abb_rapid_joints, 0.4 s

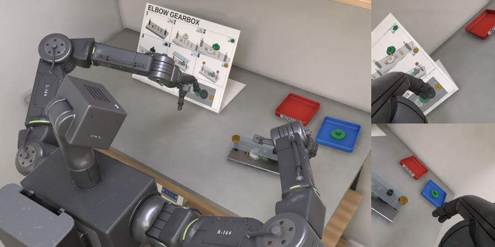R joints 13 122 -5 127 99 -48 39, 424 -341 1051, 0 0 -100, 100 0 0, 81, tips 13 -11 103, 20 89 104, 5 90 105, -8 34 56, -18 33 50. L joints 122 29 -113 106 78 -67 80, 544 68 1011, 0 0 -100, -100 0 0, 81, tips 13 11 103, 20 -89 104, 5 -90 105, -8 -33 56, -18 -33 50. Torso joints 642. Base. Camera -311 -574 1909, 57 45 -69, 55 -83 -8
T_ROB_R: MoveAbsJ [13.4,122.4,-4.8,126.9,98.8,-48.3,39.1], vmax, fine, tool0;
T_ROB_R: g_MoveTo 80.6;
T_ROB_R: Set_thumb [12.6,-10.6,103.2];
T_ROB_R: Set_index [19.9,88.9,104.3];
T_ROB_R: Set_middle [5.2,89.6,105.3];
T_ROB_R: Set_ring [-8.3,33.7,55.8];
T_ROB_R: Set_little [-17.5,32.6,50.2];
T_ROB_L: MoveAbsJ [122.0,29.3,-113.4,105.9,78.0,-66.6,80.1], vmax, fine, tool0;
T_ROB_L: g_MoveTo 80.6;
T_ROB_L: Set_thumb [12.7,10.6,103.2];
T_ROB_L: Set_index [19.8,-88.9,104.3];
T_ROB_L: Set_middle [5.3,-89.6,105.2];
T_ROB_L: Set_ring [-8.4,-33.4,55.8];
T_ROB_L: Set_little [-17.6,-32.6,50.2];
Set_torso [641.8];
Set_base [0.0,0.0,0.0];

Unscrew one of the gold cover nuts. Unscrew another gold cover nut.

T_ROB_R: MoveAbsJ [15.2,122.1,-6.1,127.4,99.0,-48.6,38.7], vmax, fine, tool0;
T_ROB_R: Set_thumb [12.5,-10.3,103.3];
T_ROB_R: Set_middle [4.8,89.6,105.3];
T_ROB_R: Set_ring [-8.5,33.9,55.8];
T_ROB_R: Set_little [-17.7,32.4,50.7];
T_ROB_L: MoveAbsJ [122.5,29.2,-113.2,106.7,78.0,-67.0,80.8], vmax, fine, tool0;
T_ROB_L: Set_thumb [12.6,10.3,103.3];
T_ROB_L: Set_index [19.9,-89.0,104.3];
T_ROB_L: Set_middle [4.9,-89.6,105.2];
T_ROB_L: Set_ring [-8.5,-33.5,55.3];
T_ROB_L: Set_little [-17.7,-32.4,50.7];
Set_base [73.4,43.7,-7.1];
